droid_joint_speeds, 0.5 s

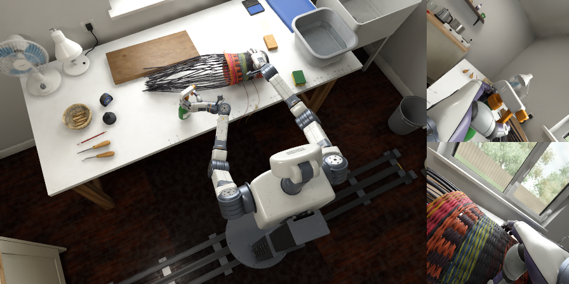R joints 60 14 -37 50 15 -41 32, 852 -195 131, 43 5 -90, 90 -7 43, 96, tips 15 -31 112, 21 119 116, 4 119 117, -13 117 116, -29 111 98. L joints 39 -3 -26 65 -78 -83 163, 731 235 198, 93 37 0, 37 -92 -12, 43, tips 15 -11 124, 20 -71 125, 4 -67 124, -12 -76 122, -28 -90 109. Torso joints 757. Base. Camera -149 372 1580, 38 -12 -92, -32 -95 0

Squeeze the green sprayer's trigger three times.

[0.01, -0.01, 0.00, -0.04, 0.00, 0.02, 0.00, 0.00, 0.000, 0.000, 0.000, 0.000, 0.000, 0.000, 0.000, -0.002, 0.000, 0.000, 0.000, 0.000, 0.000, 0.000, 0.000, 0.12, -0.06, -0.17, -0.21, 0.05, -0.20, 0.09, 0.70, 0.000, 0.000, 0.000, 0.000, -0.002, -0.001, 0.000, 0.000, 0.000, 0.000, 0.002, 0.000, 0.000, 0.000, 0.000, 0.001, 0.000, 0.000, 0.000]
